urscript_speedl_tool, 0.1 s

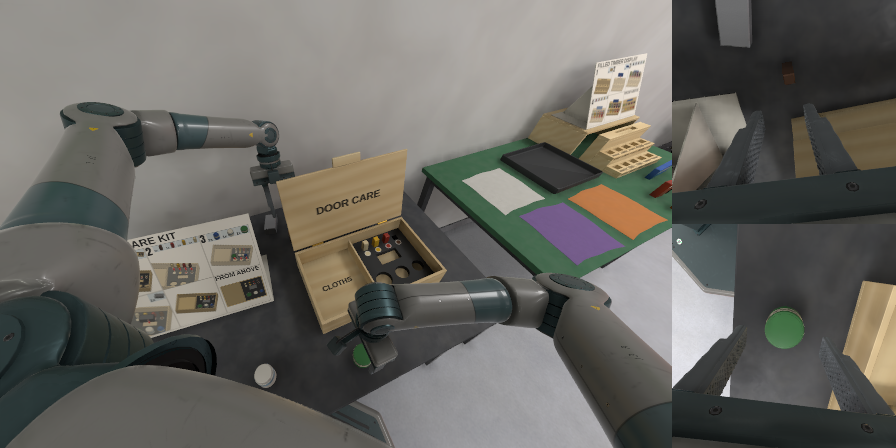R 73 663 167, 0 100 0, -39 0 92, 84. L -186 587 583, 9 96 -25, 94 0 33, 46. Base. Head 22 48. Camera 750, 0 75 67, 100 0 0

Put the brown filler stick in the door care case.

speedl(in_tool([0.000, 0.000, 0.000, 0.00, 0.00, 0.00]), a=5) # right
rq_move(87) # right
speedl(in_tool([0.032, 0.017, 0.160, 0.00, 0.00, 0.00]), a=5) # left
rq_move(163) # left
set_base([0.000, 0.000, 0.00])
set_head([0.00, 0.00])
